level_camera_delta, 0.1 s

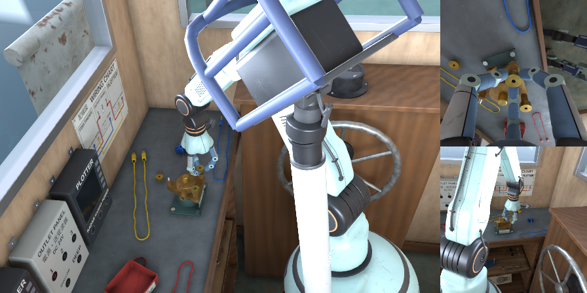R -112 901 937, 0 100 -1, 53 0 -85, 21, tips 0 -19 146, 16 9 146, -16 9 146. Base. Camera 1010, -4 66 75, 100 5 0

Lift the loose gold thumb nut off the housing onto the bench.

R500498500500500500486t500506498i490494495m509495496 B500500500
